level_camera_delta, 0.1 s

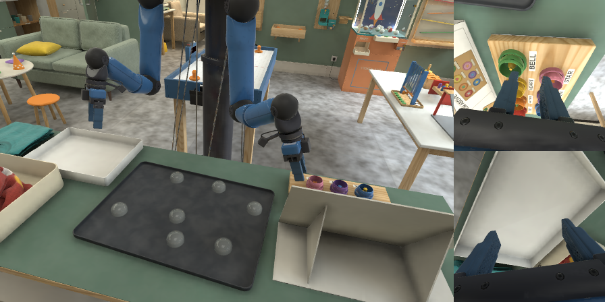R -465 491 918, -12 95 -29, 54 -18 -82, 94. L 252 521 688, 35 93 -14, 37 0 93, 34. Base. Camera 625, 2 55 84, 100 -4 0

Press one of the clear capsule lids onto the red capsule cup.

R500500500 L452499478503514507525 B500500500
